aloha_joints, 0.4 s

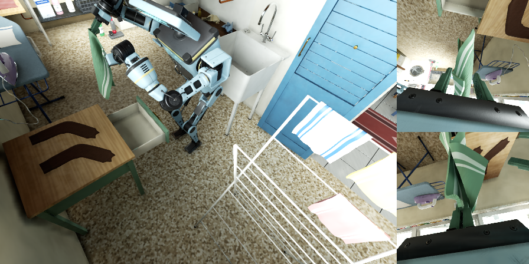R joints 141 44 -65 109 77 -103 60, 532 -221 1235, 70 0 -71, 1 100 0, 3. L joints 111 12 -48 91 87 -87 -17, 518 -63 1127, 9 -68 -72, 99 1 11, 49. Torso joints 378. Base. Camera 797 888 1806, -43 -40 -81, -77 63 10
[1.944, 0.204, -0.836, 1.583, 1.525, -1.519, -0.297, 0.45, 2.456, 0.776, -1.133, 1.908, 1.341, -1.801, 1.053, 0.03, 0.378, 0.000, 0.000, 0.000]

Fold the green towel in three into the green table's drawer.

[2.022, 0.065, -0.763, 1.324, 1.611, -1.503, -0.333, 0.45, 2.456, 0.775, -1.133, 1.908, 1.341, -1.802, 1.056, 0.00, 0.378, 0.000, 0.000, 0.000]
